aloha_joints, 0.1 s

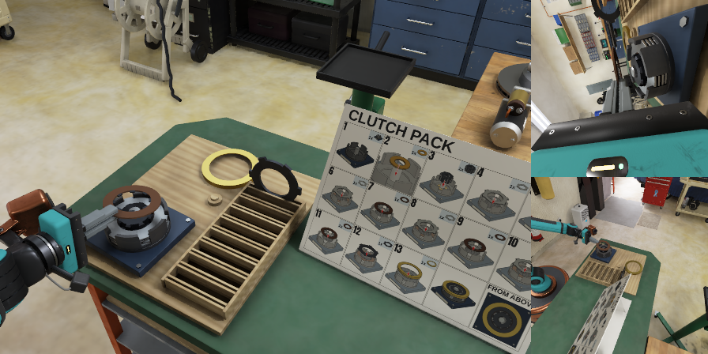R joints -46 -15 127 -98 45 21, 571 299 1019, 98 1 -18, -18 -1 -98, 2. Base. Camera 239 -284 1629, 62 44 -65, 57 -82 -1
[-0.795, -0.264, 2.223, -1.717, 0.777, 0.365, 0.02, 0.000, 0.000, 0.000]

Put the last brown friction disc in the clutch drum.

[-0.797, -0.244, 2.265, -1.829, 0.800, 0.492, 0.00, 0.000, 0.000, 0.000]
